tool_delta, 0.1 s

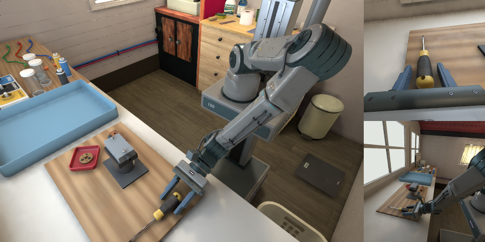R -34 588 285, -65 42 -63, -70 0 72, 52. Camera 616, 0 67 74, 100 0 0

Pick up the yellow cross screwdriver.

R500501499500500500460
